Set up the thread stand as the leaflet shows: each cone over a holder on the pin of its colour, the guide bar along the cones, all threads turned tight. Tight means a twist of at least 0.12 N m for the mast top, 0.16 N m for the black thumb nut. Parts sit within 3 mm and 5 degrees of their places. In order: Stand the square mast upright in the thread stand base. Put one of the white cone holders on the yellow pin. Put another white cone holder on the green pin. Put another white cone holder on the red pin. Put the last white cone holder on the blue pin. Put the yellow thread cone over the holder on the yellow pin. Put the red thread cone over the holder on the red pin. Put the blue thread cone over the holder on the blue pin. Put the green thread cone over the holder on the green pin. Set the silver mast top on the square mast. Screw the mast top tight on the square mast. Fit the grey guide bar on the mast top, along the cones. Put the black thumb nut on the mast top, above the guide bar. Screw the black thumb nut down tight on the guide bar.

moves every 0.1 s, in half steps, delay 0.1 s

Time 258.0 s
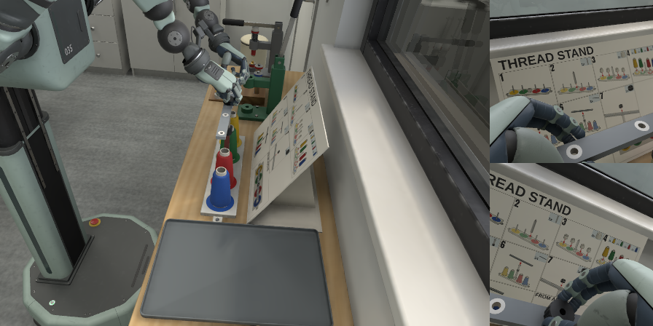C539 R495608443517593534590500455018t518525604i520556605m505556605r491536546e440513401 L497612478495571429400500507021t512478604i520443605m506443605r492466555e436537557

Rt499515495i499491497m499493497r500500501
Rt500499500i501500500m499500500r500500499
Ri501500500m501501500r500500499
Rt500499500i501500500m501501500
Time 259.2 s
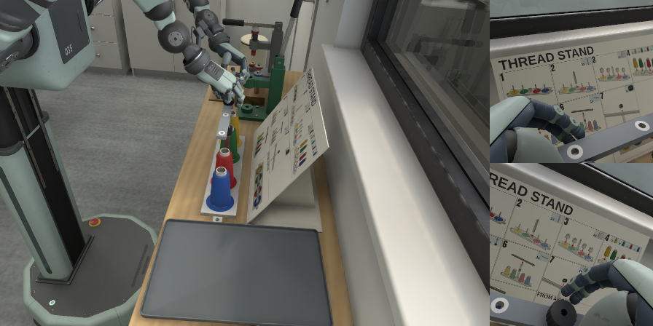C539 R495608444517593534590500456041t514513604i520566606m505568605r491536552e441513401 L497612478495571429400500507021t512478604i520443605m506443605r492466555e436537557

Rt499501500m500497500r500499503
hold
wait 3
R498494496500480500500
R498492496500458500500
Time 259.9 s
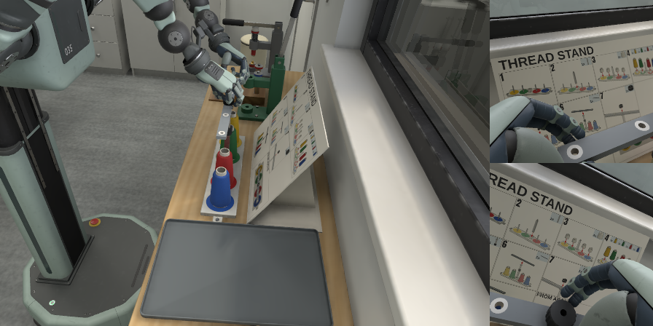C539 R495608444517593534590500456038t513514604i520565606m505564605r491534555e441513401 L497612478495571429400500507021t512478604i520443605m506443605r492466555e436537557

R500494494500436500500
R502498494500420500500
R506496496502408498500e508546392
R506498500502402498500
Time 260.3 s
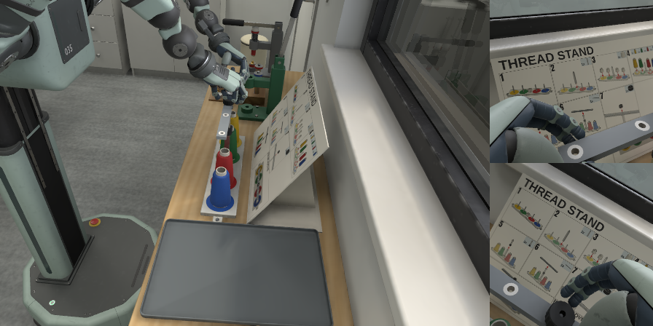C539 R495607443500593537600501498038t513514604i520565606m505564605r491534555e441515383 L497612478495571429400500507021t512478604i520443605m506443605r492466555e436537557

R504498500502402498500
R502498502500402498500
R502498504500400498500
R502500504500402498500i500499500m500499500
